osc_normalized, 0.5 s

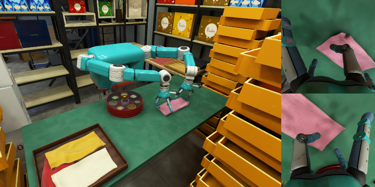R 526 76 46, 10 3 -99, -18 -98 -5, 56, tips 0 -35 123, 92 0 112, 0 34 123, -96 0 109. L 523 295 43, -6 1 -100, 100 -8 -6, 58, tips 0 15 123, 96 0 108, 0 -56 123, -97 0 108. Base. Camera 1097 -560 648, -68 52 -52, 59 81 4

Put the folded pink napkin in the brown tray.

[-0.005, 0.009, -0.015, -0.044, -0.020, 0.278, 0.12, 0.000, 0.000, 0.000, 0.007, 0.000, -0.008, 0.000, 0.000, 0.000, 0.000, 0.000, 0.000, 0.000, 0.000, 0.000, 0.000, 0.000, 0.000, 0.08, 0.000, 0.000, 0.000, 0.000, 0.000, 0.000, 0.000, 0.000, 0.000, 0.000, 0.000, 0.000, 0.000, 0.000, 0.000]
